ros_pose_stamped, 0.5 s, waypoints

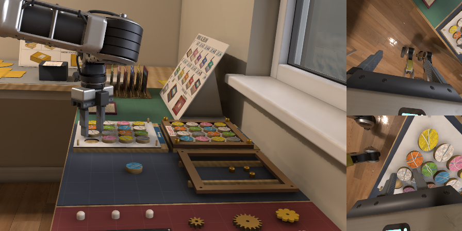R 400 -84 33, -1 0 -100, 96 28 -1, 45. L 324 240 249, 0 0 -100, 0 -100 0, 110. Base. Camera -91 -1027 384, 61 74 -27, 78 -62 7
right_pose: {position: {x: 0.3999, y: -0.0840, z: 0.0325}, orientation: {x: -0.598, y: -0.801, z: 0.002, w: 0.002}}
right_gripper: {position: 0.0452}
left_pose: {position: {x: 0.3244, y: 0.2397, z: 0.2492}, orientation: {x: -1.000, y: 0.000, z: 0.000, w: 0.000}}
left_gripper: {position: 0.1100}
base: {forward: 0.0000, left: 0.0000, turn_left: 0.000}

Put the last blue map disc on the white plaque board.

right_pose: {position: {x: 0.4004, y: -0.1481, z: 0.0525}, orientation: {x: -0.671, y: -0.742, z: 0.000, w: 0.000}}
base: {forward: -0.0001, left: 0.0001, turn_left: 0.000}
